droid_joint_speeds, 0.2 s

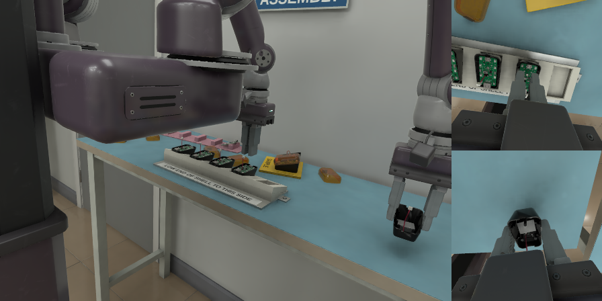R joints 43 40 31 94 1 16 -51, 334 -439 67, 0 1 -100, 13 -99 -1, 42. L joints -40 33 44 76 0 26 40, 374 -74 89, 1 -1 -100, 1 -100 1, 10. Torso joints 780. Base. Camera -234 -454 302, 76 57 -30, 62 -78 8

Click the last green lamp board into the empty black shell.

[-0.35, -0.42, 0.00, 0.36, -0.14, 0.11, 0.57, 0.64, 0.55, -0.20, 0.01, 0.12, 0.43, -0.04, -0.05, 0.55, 0.001, 0.000, 0.000, 0.00]
